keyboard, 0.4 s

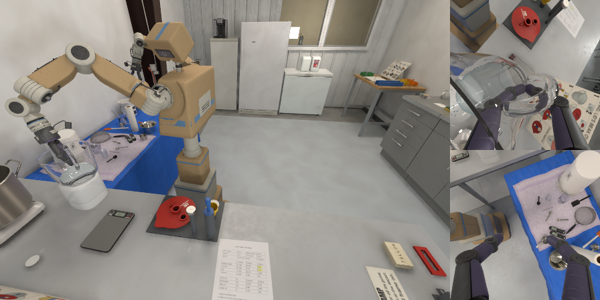R -660 359 1394, -22 92 -32, -83 0 56, 75, tips 0 -46 146, 0 45 147. L -618 446 591, 39 90 -17, 46 -36 -81, 0, tips 0 7 146, 0 -7 146. Base. Camera 807, -1 56 83, 100 1 0

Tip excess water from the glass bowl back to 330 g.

R> x1
